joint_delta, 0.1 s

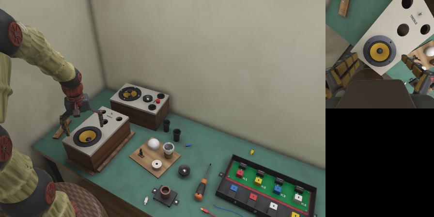R joints -36 -10 50 101 0 38 -17, 381 256 177, 1 0 -100, 80 -60 0, 132. Torso joints 274. Base. Camera -30 -477 954, 61 45 -65, 59 -81 0

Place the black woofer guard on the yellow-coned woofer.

R503481503514501482503500 B500500500
